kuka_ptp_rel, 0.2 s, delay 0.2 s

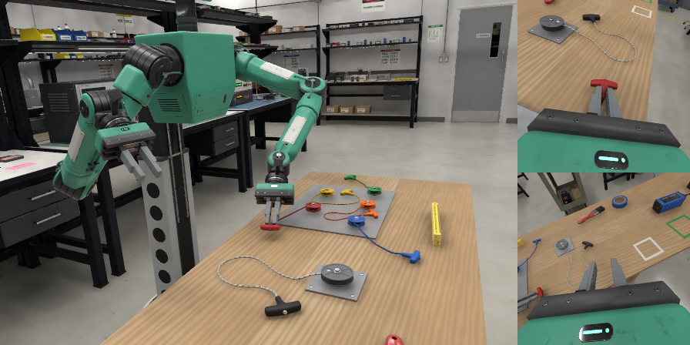R joints -25 31 59 130 -129 77 0, 370 -629 268, 75 -24 -61, -31 -95 -1, 27. L joints 73 -6 -121 80 3 -17 -97, 485 -296 41, 21 -80 -56, -97 -25 -1, 10. Torso joints 758. Camera 917 -1211 477, -43 86 -28, 90 44 -5

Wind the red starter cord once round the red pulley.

L: PTP_REL {A1 -0.98, A2 -0.08, A3 0.15, A4 -0.96, A5 -0.58, A6 0.27, A7 -0.04}
L: GRIP(0.0)
